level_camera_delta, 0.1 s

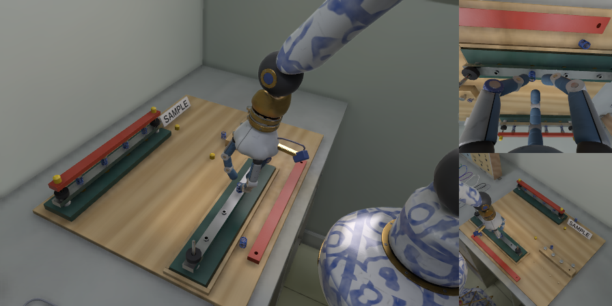R 59 468 525, -16 99 6, -79 -9 -61, 24, tips 0 -20 147, 17 10 146, -17 10 146. Base. Camera 564, 4 61 79, 100 -6 0

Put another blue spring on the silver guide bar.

R501495484497484494499t500501500i500500500m500500500 B500500500
